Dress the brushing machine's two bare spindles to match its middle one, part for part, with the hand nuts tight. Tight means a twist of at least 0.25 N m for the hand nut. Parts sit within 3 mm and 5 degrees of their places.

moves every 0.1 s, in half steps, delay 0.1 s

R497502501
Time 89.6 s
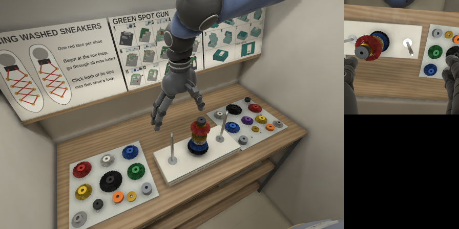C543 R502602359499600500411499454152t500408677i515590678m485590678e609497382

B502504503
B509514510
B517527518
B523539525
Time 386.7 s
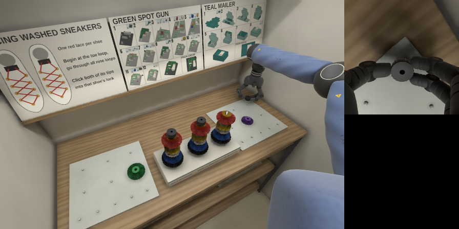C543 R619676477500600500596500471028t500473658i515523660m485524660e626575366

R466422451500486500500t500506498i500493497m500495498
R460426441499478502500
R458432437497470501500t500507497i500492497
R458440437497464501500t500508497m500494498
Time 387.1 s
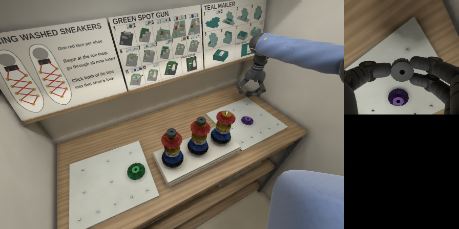C543 R612659466500600501598500483028t500473658i515522660m485524659e631560357

R455446438497464501500
R454450435497464501500i500492496
R455452433497464501500
R455452433499462502500
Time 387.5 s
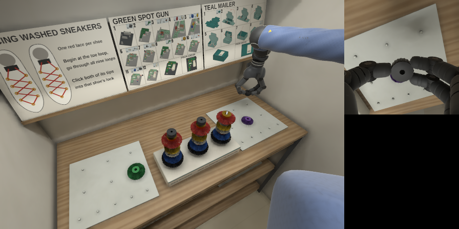C543 R603648452501600501600499510028t500473658i515522660m485524660e635546348

R452454431499462502500
R452456431497464501500
R452458431497464501500
R452460431497464501500
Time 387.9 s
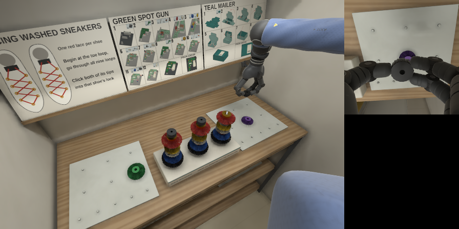C543 R593638438500600501593499537028t500473658i515522660m485524660e638534337

R451462429497464501500
R450464430497464501500
R450464430497462501500
R448464429499462502500
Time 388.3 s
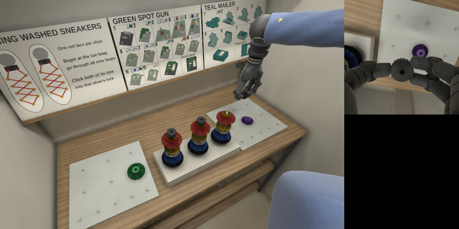C543 R583630422501600501580499561028t500473658i515522660m485524660e639525328

R449466428499464502500
R451468429497464501500
R447470427497464501500
R446472426497466501500
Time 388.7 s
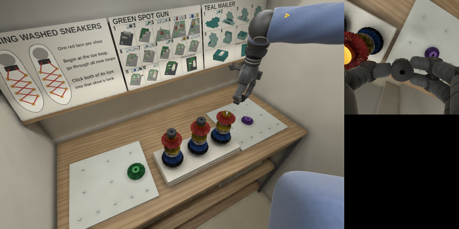C543 R573623406500600501560499580028t500473658i515522660m485524660e639517318

R445474423497474501500
R446478426497482501500
R457486439497490501500
R467492456
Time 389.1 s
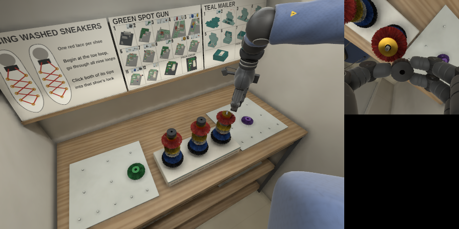C543 R562617390500600501544499590028t500473658i515522660m485524660e639512311

R482498479e504496489
Rt500506498m500495498
R497502501i500493496
Rt500505499i500493497m500496499
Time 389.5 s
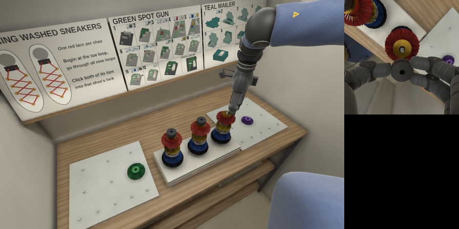C543 R559617386500600500544500590028t500473658i515522660m485524660e639510308

Rt500505498m500496498
hold
hold
R497502501
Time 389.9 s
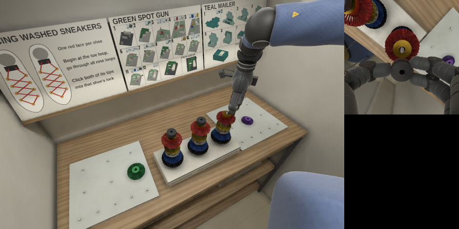C543 R559617386500600500544500590028t500473659i515522660m485524659e639511308

hold
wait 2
R487504507504500500500
R476508510507500499500
R476512510
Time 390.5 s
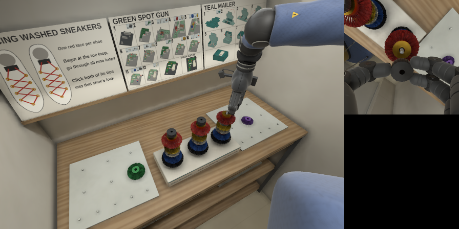C543 R558617386500600501544499590028t500473659i515522660m485524659e639511309

R479512509
R487510507502500501500
R492508502
R496506500
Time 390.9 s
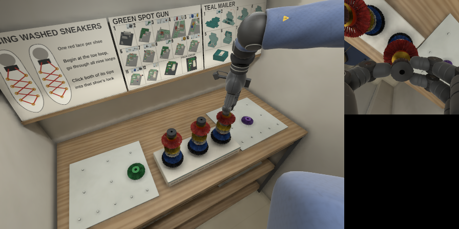C543 R554620388500600503544497590028t500473659i515522660m485524659e636512312

R497506501
R497508501
R497510501
R498510499
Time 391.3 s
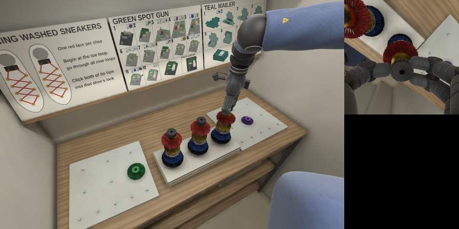C543 R554621388500600503544497590028t500473659i515522660m485524659e637512312

R498510499
R497510501
R497510501
R498508499
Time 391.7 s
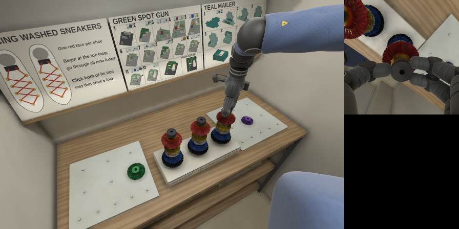C543 R554623388500600503544497590028t500473659i515522660m485524659e637513313

R498506499
Rt500507498i500493497
Rt500508497m500495498
Ri500492496m500494498
hold
R497504501498506499500
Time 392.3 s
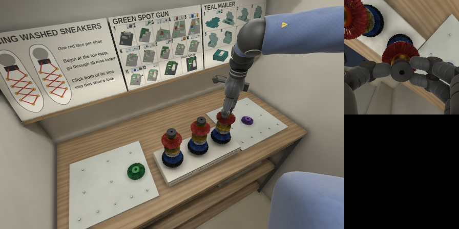C543 R554624388500600504544497590028t500473658i515522660m485524659e638513314

R497504501500542500500
R497504501499580502500
R497504501499596502500e520520518
R498504499499598502500
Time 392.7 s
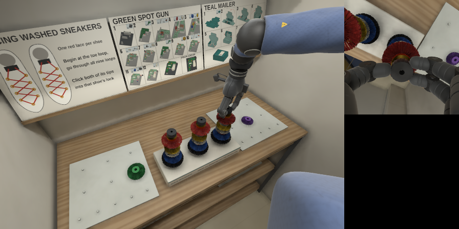C543 R554624388500600504569498572028t500473658i515522660m485524659e639516316

R498504499501600503500
R498504499501600503500e518524517
R497504498501600503500
R496504500501600503500
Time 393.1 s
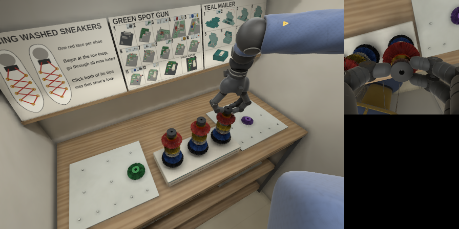C543 R554624388500600504600500507028t500473658i515522659m485524659e642520320

R496506500500600504500e515522518
R494506499500600504500
R494506499501600503500
R494506499501598503500e513522517
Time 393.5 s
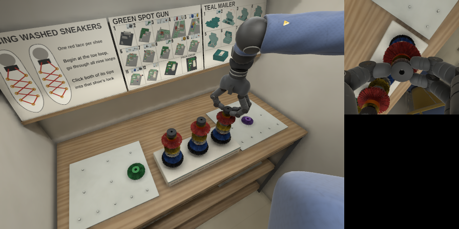C543 R554624388500600504578502437028t500473659i515523659m485524659e645524324

R494504499501596503500
R494506499501596503500
R493506501501596503500e511520513
R493506501501594503500e504500498
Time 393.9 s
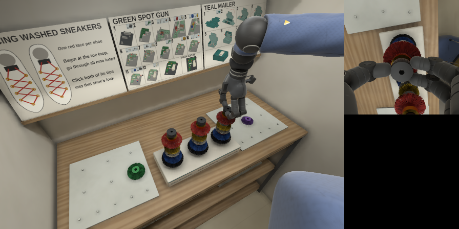C543 R555624388500600503516503401028t500473659i515523659m485524659e647529327

R493504501501590503500e497490489
R493504501501588503500
R493504501501588503500e508512507
R492504502502588501500
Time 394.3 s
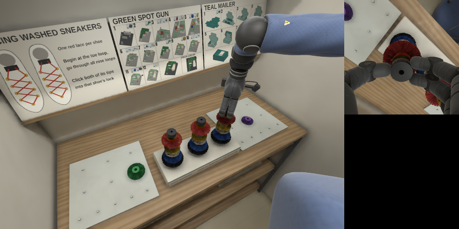C543 R555624388500600503450502413028t500472659i515522659m485523659e647529327

R492504502502588501500e495490493
R494504503501588503500e495486488
R494504503501588503500
R495504504499588502500
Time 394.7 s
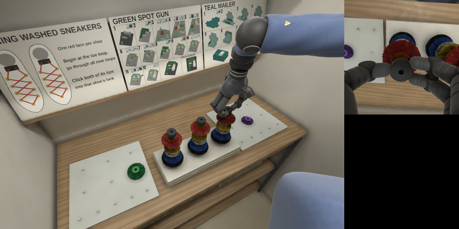C543 R554624388500600503407501462028t500472659i515522659m485523659e647528327

R495504504500586500500e501502503
R495504504502588501500e493484487
R496504502501592503500e499492493
R496504502501594503500
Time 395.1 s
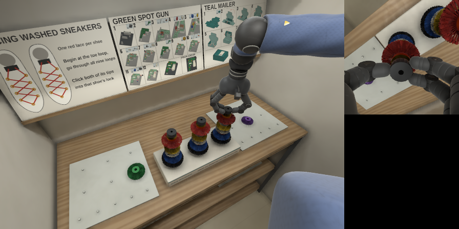C543 R554624388500600504404499527028t500472658i515521659m485522659e646529327

R496504502499592502500e507514511
R496504502499590502500e498492492
R496504502501590503500e499490490
R497504501501592503500
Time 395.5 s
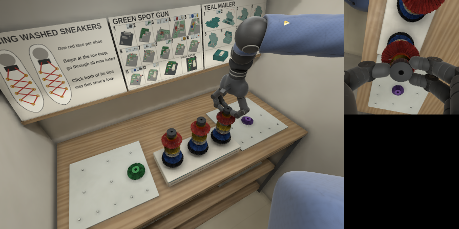C543 R554624388500600503443498582028t500472658i515521659m485523659e646529327

R497504501501580503500e510516510
R497504501500544500500
R497504501500514500500
hold
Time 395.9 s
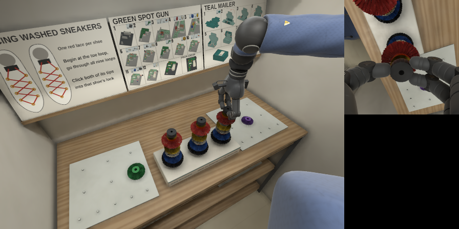C543 R554624388500600503492497600028t500472658i515522659m485523659e647530328

hold
R497502501t500506498i500495498m500497499e498490492
R497502501500498500500t500501500i500499500m500499500e494484485
R497502501501488498500t500499500i500501500m500501500
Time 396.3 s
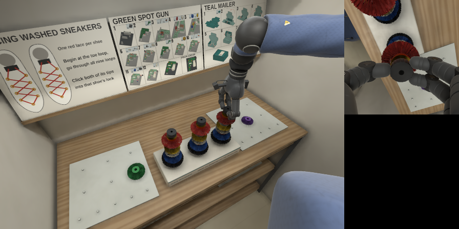C543 R554624388500600503493497600028t500472658i515522659m485523659e647529328

R497502501501472498500t500497500i500503500m500503500
R497502501499444497500t500496500i500504500m500504500e497488489
R497500501499416497500t500496500i500504500m500504500
R497500501499404497500t500497500e495480481
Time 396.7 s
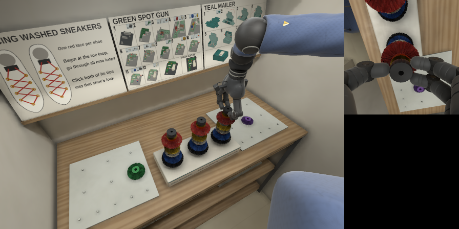C543 R554624388500600503471497596033t500469658i515524660m485526660e645527326

R498502499499402497500
R498500499499402497500t500501500i500503500m500502500e495480481
R497500501499402497500t500502500i500503500
R497500501499404497500i500503500e491480479
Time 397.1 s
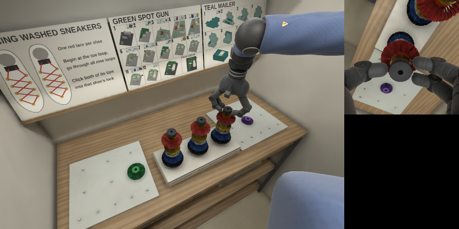C543 R554624388500600503414498551039t500466658i515527660m485528660e643523322

R498500499499404497500
R500500500499402497500e492478477
R497500501501402498500
R497500501501402498500e489478478
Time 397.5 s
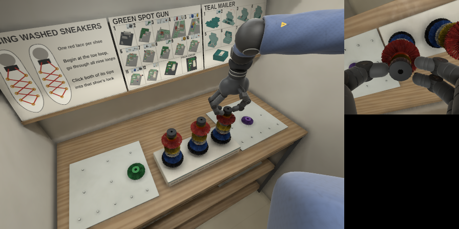C543 R554624388500600503402501480039t500468658i515530660m485530660e640518318

R498502499499402497500
R498500499499402497500e486476476
R498500499499404497500
R498500499501404498500
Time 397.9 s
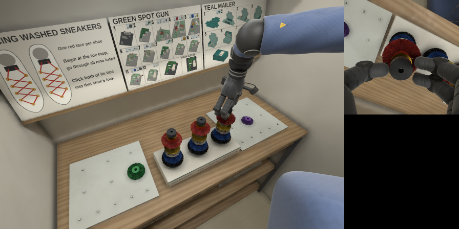C543 R554624388500600503441502419039t500468658i515530660m485530660e637513314

R500502500501402498500e484478475
R499500502501402498500
R496498500502402497500
R498502499500402496500e478478474
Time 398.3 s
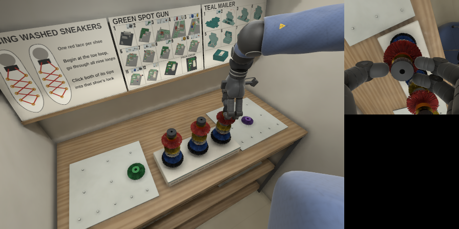C543 R554624388500600503510503401039t500468658i515530660m485530660e633508309

R498500499499402497500
R497500501499402497500e478478474
R499500502501400498500
R497500501501398498500e475478472
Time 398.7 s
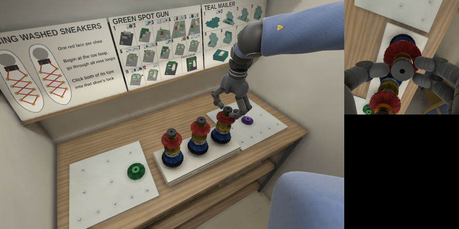C543 R554624388500600503575502434039t500468658i515530660m485530660e627504304

R500500500499398497500
R498500499499398497500
R497500501499398497500e469480473
R497500501499398497500
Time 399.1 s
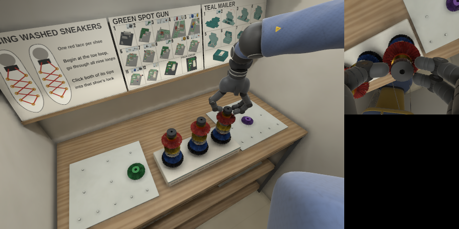C543 R554624388500600503600500505039t500468658i515530660m485530660e620499299

R497500501501398498500
R500502500501398498500e467482472
R500500500499398497500
R497500501499428497500
